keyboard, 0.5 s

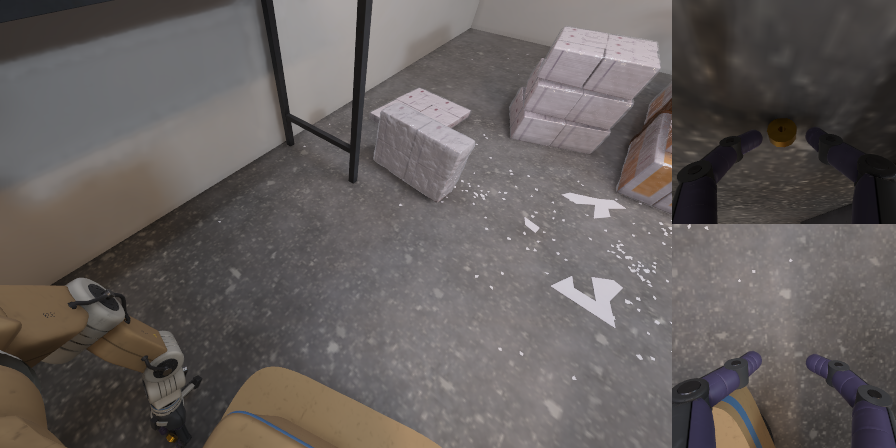R 474 443 -57, 21 97 14, 68 -5 -73, 39, tips 0 -28 146, 0 28 146. L -420 851 -33, -21 88 -43, 90 0 -45, 38, tips 0 28 147, 0 -27 147. Base. Head 23 53. Camera 877, 0 80 60, 100 0 0

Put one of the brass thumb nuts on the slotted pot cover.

L> f6 w1
